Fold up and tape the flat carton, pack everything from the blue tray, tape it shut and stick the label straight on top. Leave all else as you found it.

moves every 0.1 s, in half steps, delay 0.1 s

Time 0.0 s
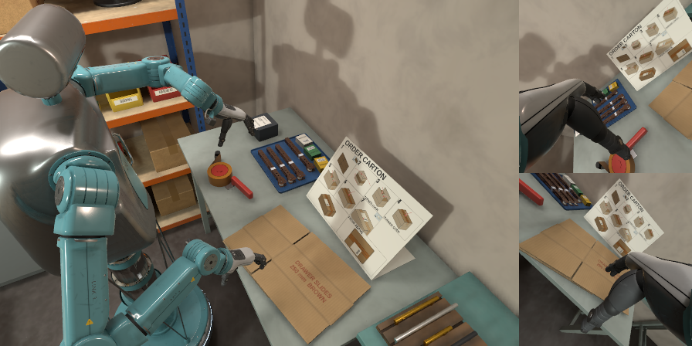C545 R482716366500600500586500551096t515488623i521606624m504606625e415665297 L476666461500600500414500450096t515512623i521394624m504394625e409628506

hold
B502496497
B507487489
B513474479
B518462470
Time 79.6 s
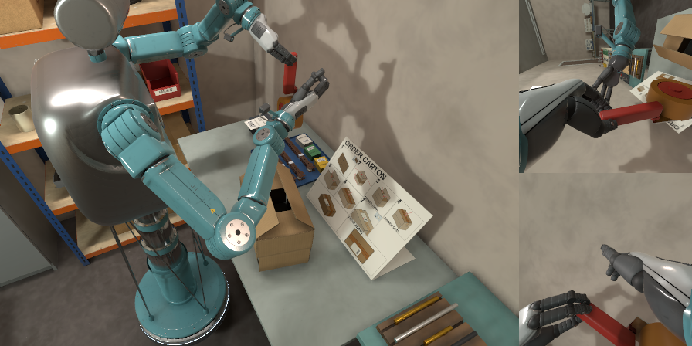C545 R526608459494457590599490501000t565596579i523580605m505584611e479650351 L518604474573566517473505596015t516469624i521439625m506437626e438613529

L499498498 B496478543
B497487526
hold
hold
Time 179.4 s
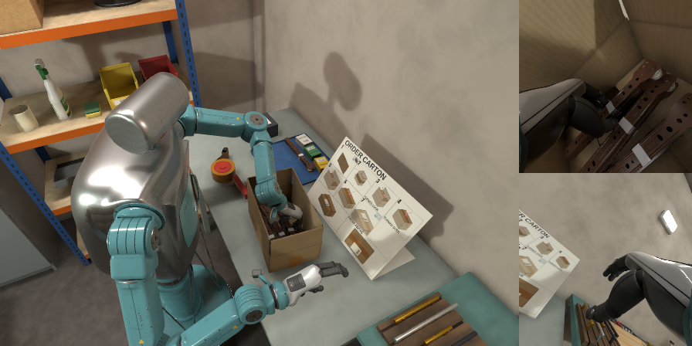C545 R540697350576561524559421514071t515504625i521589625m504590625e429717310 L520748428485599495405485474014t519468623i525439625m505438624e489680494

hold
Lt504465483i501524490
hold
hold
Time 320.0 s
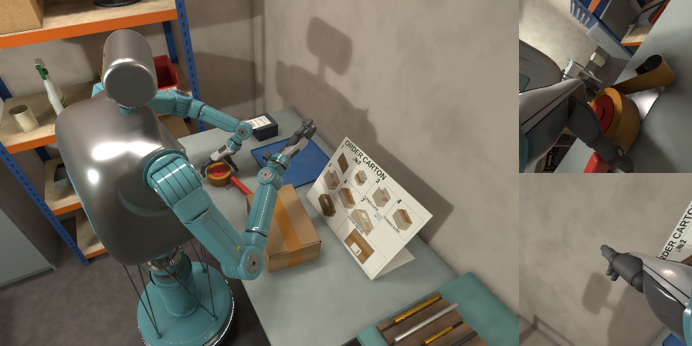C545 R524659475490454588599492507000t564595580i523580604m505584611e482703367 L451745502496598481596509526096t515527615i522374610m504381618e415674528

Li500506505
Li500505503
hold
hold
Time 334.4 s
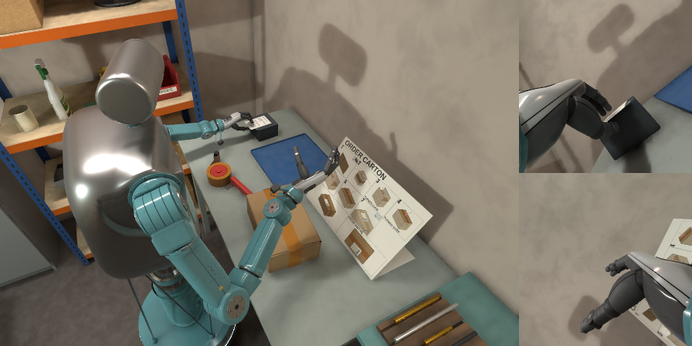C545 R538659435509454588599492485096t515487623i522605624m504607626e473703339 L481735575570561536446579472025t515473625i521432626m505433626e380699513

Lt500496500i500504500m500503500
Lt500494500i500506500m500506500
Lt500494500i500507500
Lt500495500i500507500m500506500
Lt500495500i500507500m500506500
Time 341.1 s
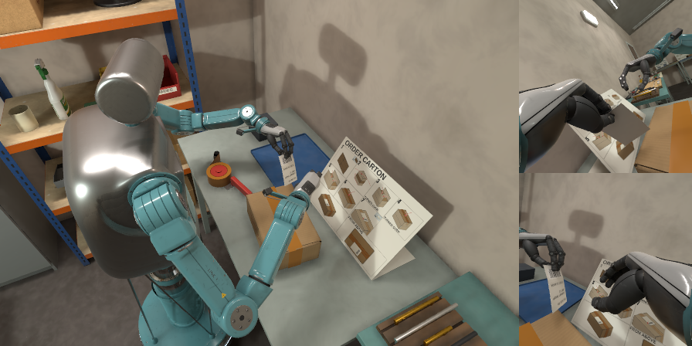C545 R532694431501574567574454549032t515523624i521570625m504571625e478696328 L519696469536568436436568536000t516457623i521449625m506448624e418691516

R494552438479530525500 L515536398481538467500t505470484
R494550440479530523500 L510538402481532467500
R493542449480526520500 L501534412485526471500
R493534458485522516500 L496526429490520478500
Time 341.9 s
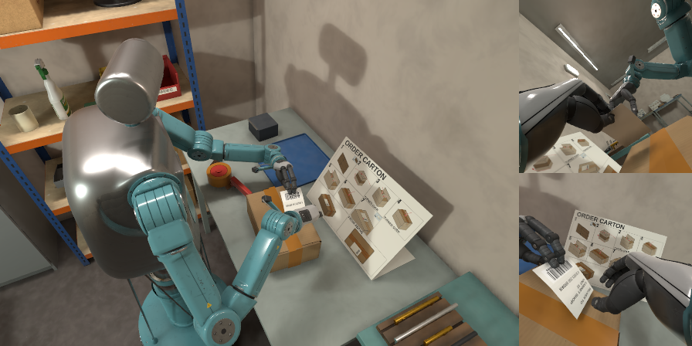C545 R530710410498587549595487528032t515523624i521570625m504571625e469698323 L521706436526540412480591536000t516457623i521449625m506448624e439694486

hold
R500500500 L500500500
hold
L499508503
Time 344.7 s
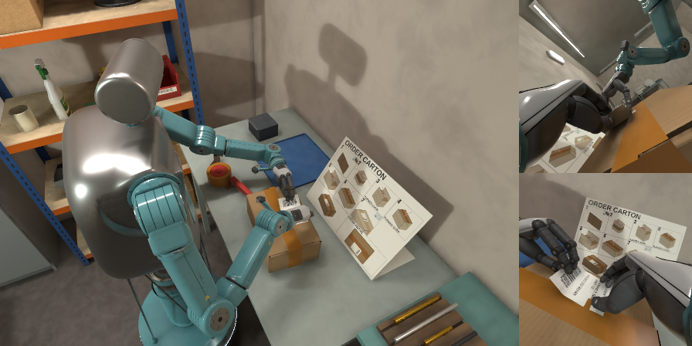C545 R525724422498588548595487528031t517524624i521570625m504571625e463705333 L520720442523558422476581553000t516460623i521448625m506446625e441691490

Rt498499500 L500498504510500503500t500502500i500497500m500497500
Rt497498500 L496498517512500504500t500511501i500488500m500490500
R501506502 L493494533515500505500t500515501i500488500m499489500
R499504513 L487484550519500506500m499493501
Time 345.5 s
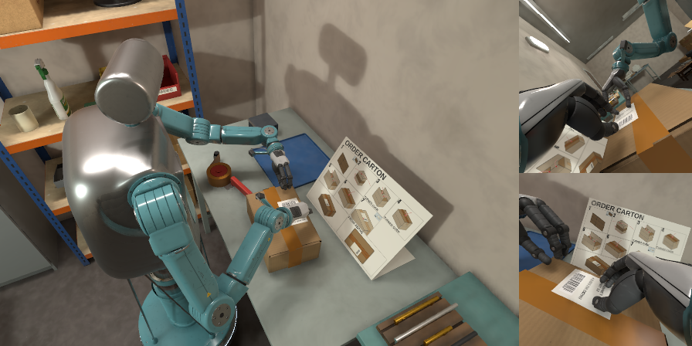C545 R524724426498588548595487528029t515526624i521570625m504570625e464706337 L517715455518575437471566569023t516473624i521435625m505435625e434689505

R489502545t499492501 L482432565519500506500
R488500543t499492501 L485438555514500503500
R488502543t500494501m500502500 L489452545510502503500
R487504545t500495501m500501500 L494472528
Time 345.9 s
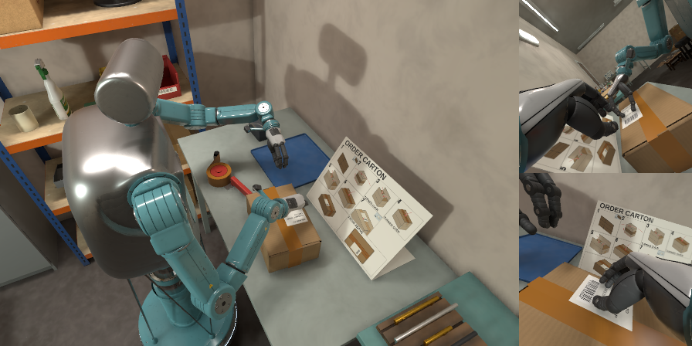C545 R522724435498588548595487528029t515526624i521569626m504570626e463708346 L513702469516584448469554578021t516472624i521435625m504435625e431681517

R490504542 L497490510501500502500
R493504526 L500500500
R495504510m500499500
hold
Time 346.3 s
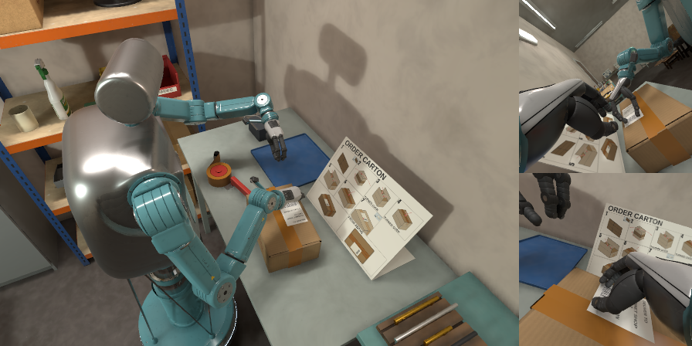C545 R520724443498588548595487528032t515523624i521570626m504571626e463710353 L512698473515585449468552579021t516472624i521435625m504435625e430679519

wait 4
L501500502
hold
hold
hold
R500482496t499492501i500506500m500505500 L485496512t500506500i500494500m500493500
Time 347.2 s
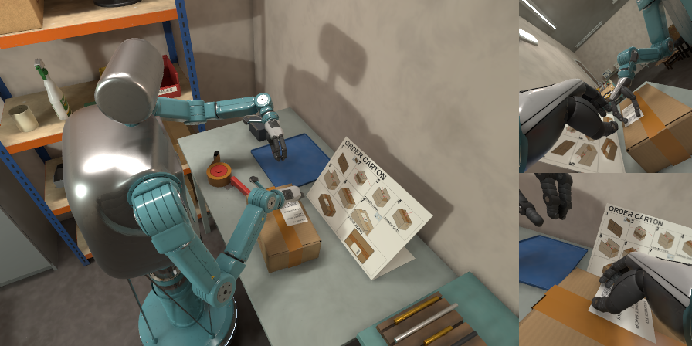C545 R520724443498588548595487528032t515523624i521570626m504570626e463710353 L512698473515585449468553579021t516472624i521435625m504435625e431679519

R500460483t499485500i500511499m500510499 L471490524t500512500i500488500m500488500
R499450451t500490500m500509500 L465488531t500517500i500484500m500484500
R496460416t501496500 L465488531t500518500i500482500m500483500
R494468395t501501500m500502500 L466488530t500517500i500484500m500484500
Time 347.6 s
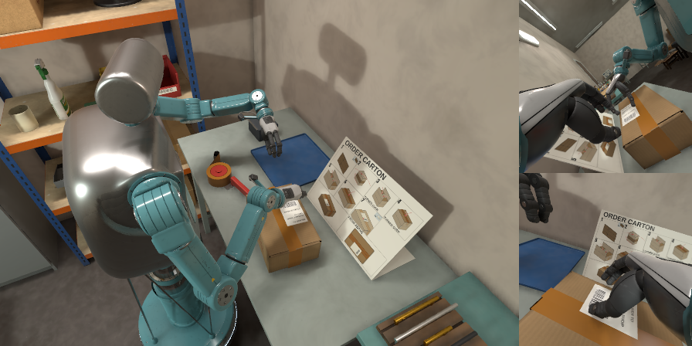C545 R520716437498588548595487528053t515511625i521580625m504579625e464709350 L506696478515585449468553579049t515485624i521421625m504421625e426679523

R495470391 L466488530
R495470391 L466486530e469490525
R495470391 L468490527
R497470390 L479494517
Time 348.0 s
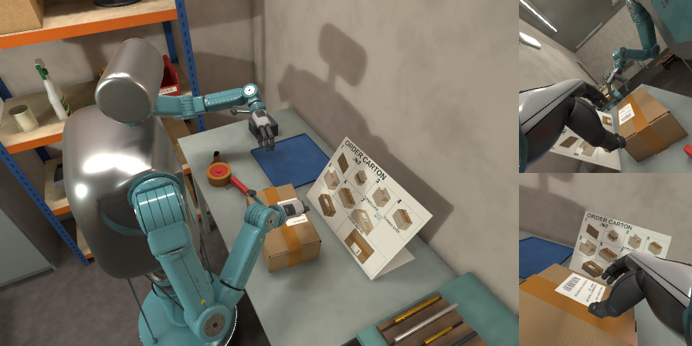C545 R519710414498588548595487527053t515513625i521581625m504580625e461704330 L499694484515585450468552579075t515499624i521408625m504408625e419678527

R497470390
R495470391
R494470393
R494470393
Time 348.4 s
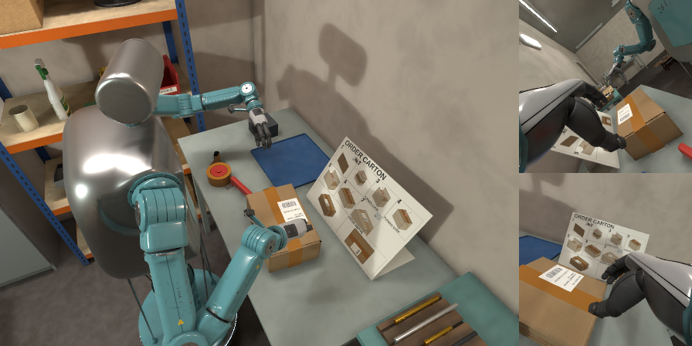C545 R518703390498588548595487528053t515513625i521581625m504580625e454691308 L497693485515585449468553579076t515499624i521408625m504408625e416678529

R496470393
R498474398
R496478412
R498484439
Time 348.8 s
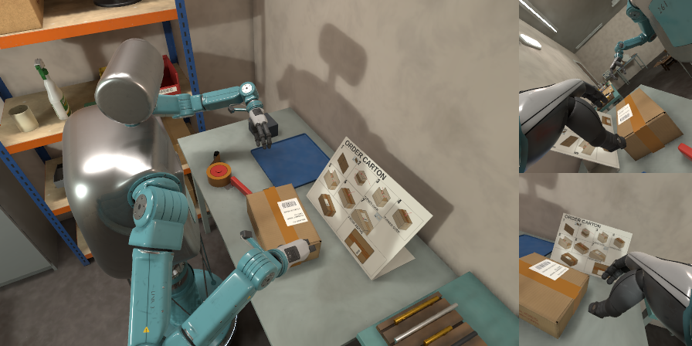C545 R517697369498588548595486528053t515513625i521581625m504580625e440679297 L497693485515585449468553579076t515499624i521408625m504408625e416678529

R499492464
R501498485
R500500496
hold
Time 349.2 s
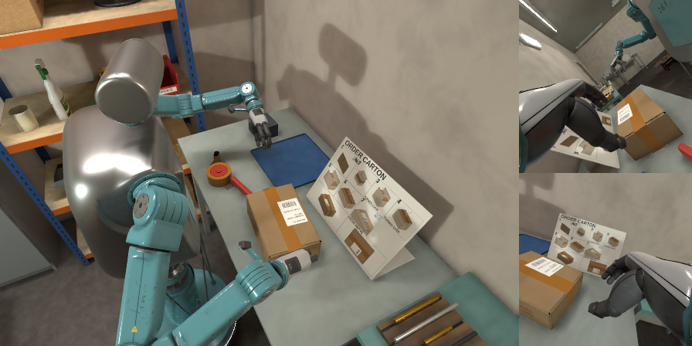C545 R516695362498588548595487528053t515513625i521581625m504580625e434677296 L497693485515585449468553579076t515499624i521408625m504408625e417678529

hold
hold
hold
hold
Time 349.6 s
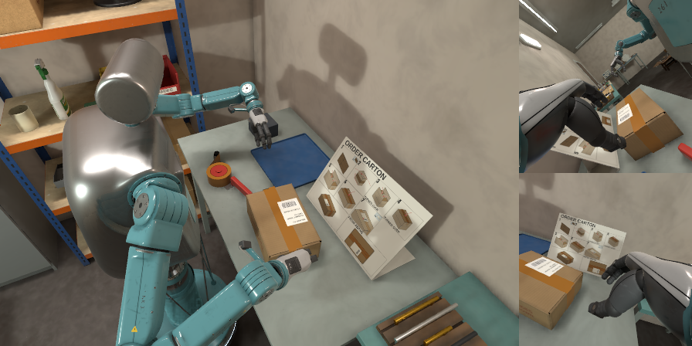C545 R516695362498588548595487528053t515513625i521581625m504580625e434677296 L497693485515585449468552579076t515499624i521408625m504408625e417678529

hold
hold
hold
hold
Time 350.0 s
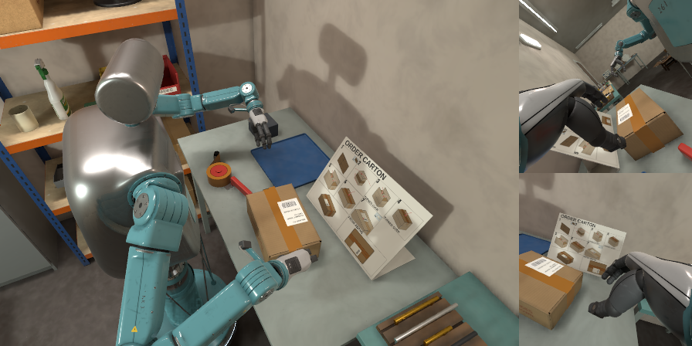C545 R516695362498588548595487528053t515513625i521581625m504580625e434677296 L497693485515585449468552579076t515499624i521408625m504408625e417678529

done
